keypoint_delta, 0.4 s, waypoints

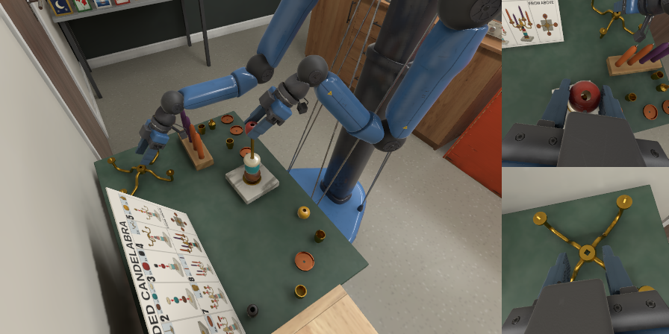R -370 680 612, -57 75 -35, -52 0 86, 48. L 5 516 572, -67 73 -13, -19 0 98, 43. Base. Camera 1519, 0 77 64, 100 0 0

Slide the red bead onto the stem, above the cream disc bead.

L501565500500499493497499508 B500500500
